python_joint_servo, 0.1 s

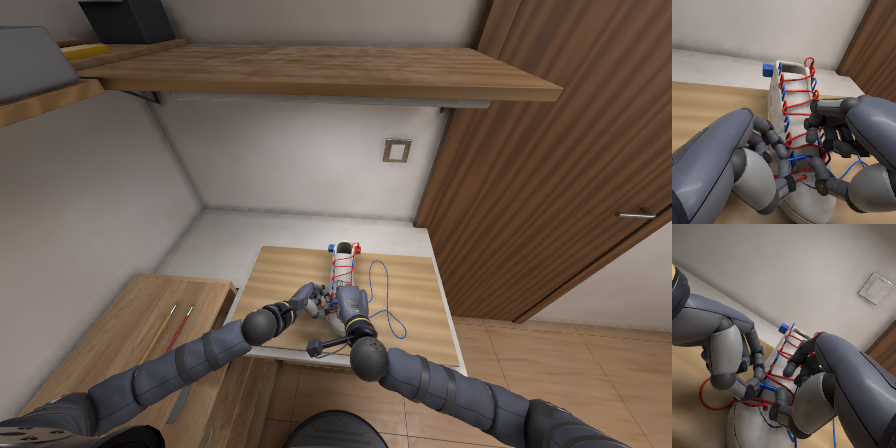R joints 19 24 -73 117 -32 -68 79, 431 23 960, 42 23 -88, 89 10 45, 5, tips 18 32 107, 18 62 108, 6 43 74, -10 41 66, -22 39 60. L joints 8 42 -51 116 6 -34 94, 430 49 939, 9 -74 -67, -99 -14 2, 0, tips 17 -37 106, 19 -52 109, 7 -44 66, -10 -41 60, -21 -40 54. Torso joints 846. Base. Camera 131 7 1560, 71 6 -70, 8 -100 0
right.servo_j([0.339, 0.427, -1.266, 2.035, -0.557, -1.188, 1.380])
right.gripper.move(0.005)
right.move_thumb(0.018, 0.032, 0.107)
right.move_index(0.018, 0.062, 0.108)
right.move_middle(0.006, 0.043, 0.074)
right.move_ring(-0.010, 0.041, 0.066)
right.move_little(-0.022, 0.039, 0.060)
left.servo_j([0.145, 0.728, -0.888, 2.023, 0.099, -0.594, 1.648])
left.gripper.move(0.000)
left.move_thumb(0.017, -0.037, 0.106)
left.move_index(0.019, -0.052, 0.109)
left.move_middle(0.007, -0.044, 0.066)
left.move_ring(-0.010, -0.041, 0.060)
left.move_little(-0.021, -0.040, 0.054)
torso.move(0.846)
base.move(0.000, 0.000, 0.000)

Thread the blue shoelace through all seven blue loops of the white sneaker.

right.servo_j([0.337, 0.446, -1.268, 2.010, -0.563, -1.114, 1.446])
right.move_index(0.017, 0.062, 0.108)
right.move_middle(0.006, 0.044, 0.074)
right.move_ring(-0.010, 0.041, 0.065)
right.move_little(-0.021, 0.039, 0.060)
left.servo_j([0.155, 0.744, -0.897, 2.007, 0.138, -0.538, 1.647])
left.move_thumb(0.018, -0.040, 0.105)
left.move_index(0.019, -0.048, 0.106)
